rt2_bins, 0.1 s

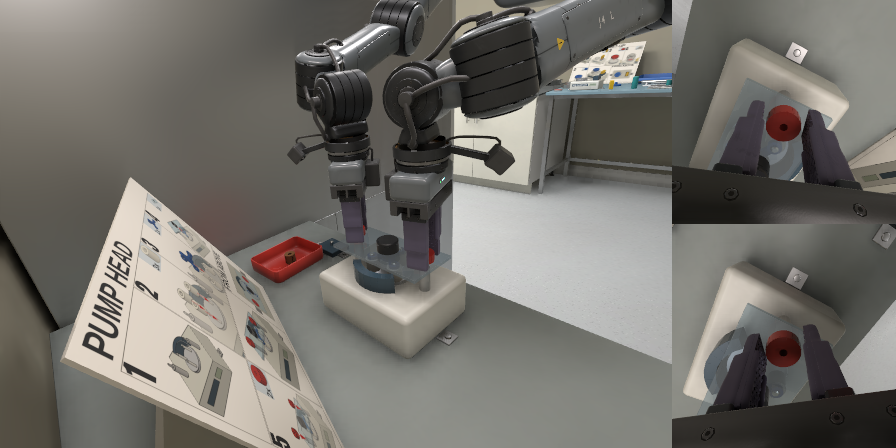R 616 -64 948, 0 0 -100, -78 -62 0, 35. L 617 72 950, 0 0 -100, 96 28 0, 35. Base. Camera 963 338 1199, -55 -73 -41, -76 64 -12

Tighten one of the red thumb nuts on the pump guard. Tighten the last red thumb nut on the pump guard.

0 128 128 128 128 128 173 161 128 128 128 128 128 173 160 128 128 128
